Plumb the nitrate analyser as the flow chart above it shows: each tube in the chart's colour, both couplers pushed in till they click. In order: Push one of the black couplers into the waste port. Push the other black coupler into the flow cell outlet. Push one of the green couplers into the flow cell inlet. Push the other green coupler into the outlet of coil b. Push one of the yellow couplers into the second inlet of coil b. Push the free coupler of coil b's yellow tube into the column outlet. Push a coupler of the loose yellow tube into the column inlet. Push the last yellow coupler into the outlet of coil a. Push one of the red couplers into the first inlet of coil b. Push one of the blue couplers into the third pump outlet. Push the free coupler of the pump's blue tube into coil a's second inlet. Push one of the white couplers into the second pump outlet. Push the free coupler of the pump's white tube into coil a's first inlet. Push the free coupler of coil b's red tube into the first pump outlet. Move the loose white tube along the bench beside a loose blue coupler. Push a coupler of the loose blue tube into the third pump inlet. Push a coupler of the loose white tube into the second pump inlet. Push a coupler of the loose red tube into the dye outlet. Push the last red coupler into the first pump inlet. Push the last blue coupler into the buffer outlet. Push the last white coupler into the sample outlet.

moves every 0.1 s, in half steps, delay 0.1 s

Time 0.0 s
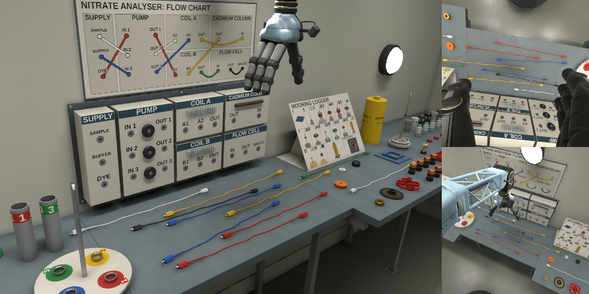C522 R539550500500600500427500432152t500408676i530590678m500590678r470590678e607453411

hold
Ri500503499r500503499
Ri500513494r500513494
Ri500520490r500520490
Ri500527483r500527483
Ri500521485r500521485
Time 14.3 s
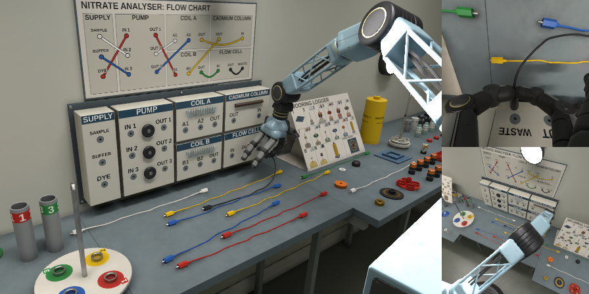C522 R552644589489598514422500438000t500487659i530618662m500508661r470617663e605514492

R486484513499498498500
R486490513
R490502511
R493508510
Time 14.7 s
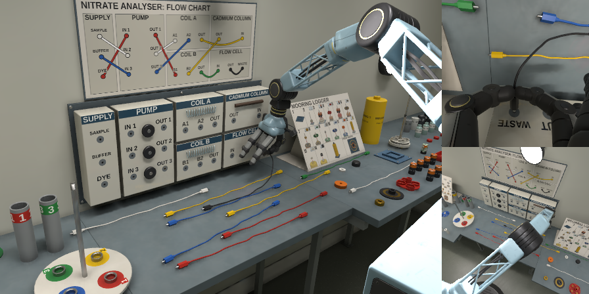C522 R550642591489599513422500437000t500487659i530618662m500508661r470617663e603516493

R493506510
R493504508
R494504505
R495502504
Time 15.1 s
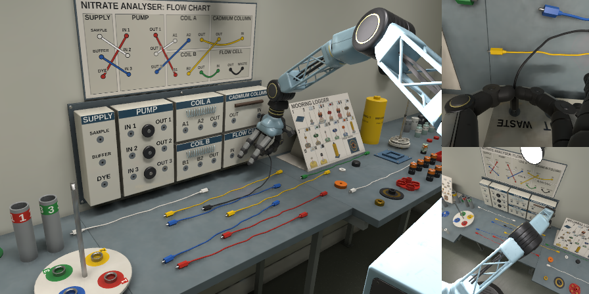C522 R549644593489599513422500437000t500487659i530618662m500508661r470617663e602519494

R494498505503500503500
R493490503514496511500
R490482502522492519500
R489480505517494514500
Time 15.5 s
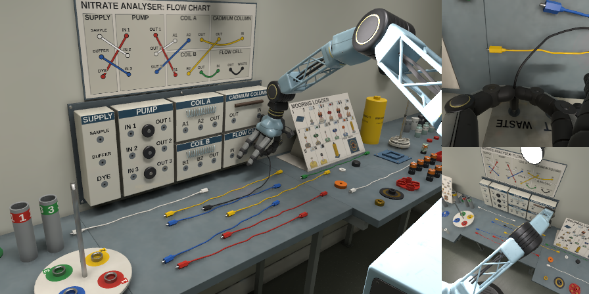C522 R548644593485597518423500436000t500487659i530618662m500508661r470617663e606515493

R485486511
R481494516t500506496i500499501m500490494r500499500
R480494518
R477490522t500507495i500498502m500489493r500499501
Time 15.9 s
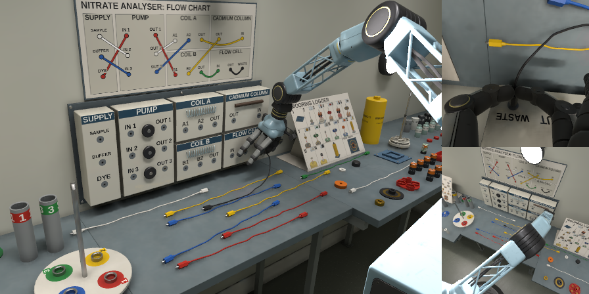C522 R547642594481596522424500435000t500486659i530617663m500509662r470616664e607515493

R473490523
R471488522t500508495i500497502m500487492r500498502
R471488518
R480488509503498503500t500509495i500498501m500486491r500498501
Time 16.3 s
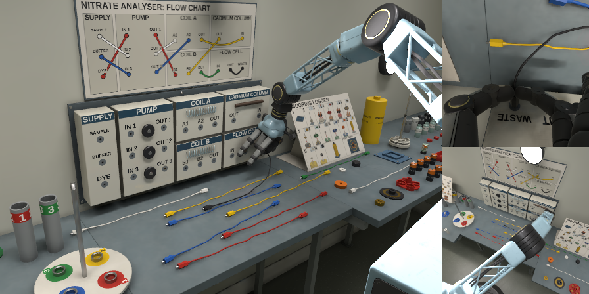C522 R547643595481596522424500435000t500486658i530615665m500508661r470615665e607516493

R486490502
R487490501t500511495i500499501m500485491r500498501
hold
R490492507t500512494i500498501m500484490
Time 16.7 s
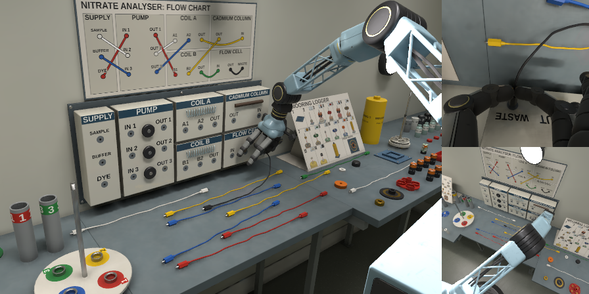C522 R547642594480595523424500435000t500486659i530613666m500508661r470613666e608514493

Rt500512493i500498501m500483489r500498501
R492494506
R495494498t500513492i500499501m500481488r500498502
R501494493
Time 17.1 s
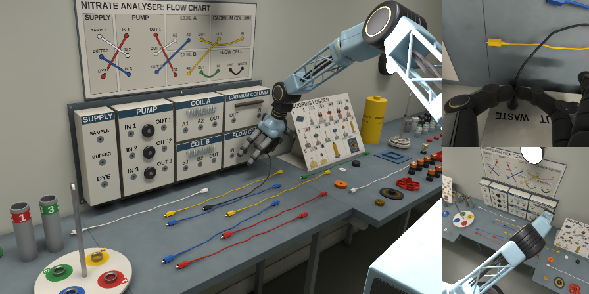C522 R547642594480595523424500435000t500486659i530611667m500508661r470611667e608514492

R503496492t500514491i500498502m500480486r500498501
hold
Rt500515490i500497501m500479485r500498501
hold
